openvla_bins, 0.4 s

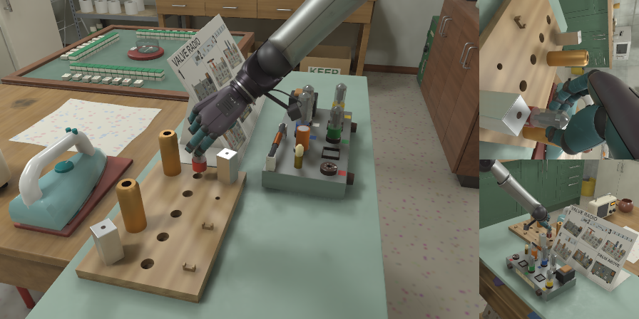R -83 -31 783, -54 48 69, -49 50 -72, 21, tips 15 29 124, 25 64 125, 7 65 125, -10 41 57, -21 41 52. Base. Camera 525, -1 -83 -56

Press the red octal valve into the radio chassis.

180 143 86 130 169 155 17 129 128 129 128 128 128 128 128 128 128 130 127 127 129 127 128 128 128
